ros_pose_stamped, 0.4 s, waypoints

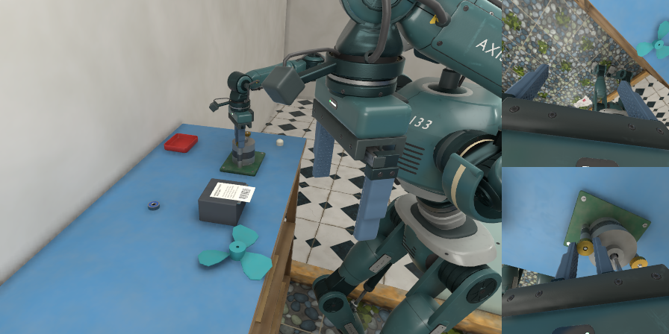R 429 -414 107, 0 0 -100, 15 -99 0, 25. L 442 370 415, 0 0 -100, 0 -100 0, 110. Base. Camera 605 673 635, -17 -85 -49, -98 19 1
right_pose: {position: {x: 0.4288, y: -0.4140, z: 0.1075}, orientation: {x: 0.997, y: 0.077, z: 0.001, w: 0.001}}
right_gripper: {position: 0.0245}
left_pose: {position: {x: 0.4417, y: 0.3695, z: 0.4153}, orientation: {x: -1.000, y: 0.001, z: -0.002, w: 0.000}}
left_gripper: {position: 0.1100}
base: {forward: 0.0000, left: 0.0000, turn_left: 0.000}

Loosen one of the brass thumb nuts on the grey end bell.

right_pose: {position: {x: 0.4274, y: -0.4138, z: 0.1075}, orientation: {x: 0.981, y: -0.193, z: 0.001, w: 0.001}}
right_gripper: {position: 0.0345}
left_pose: {position: {x: 0.4415, y: 0.3697, z: 0.4153}, orientation: {x: -1.000, y: 0.000, z: -0.003, w: 0.000}}
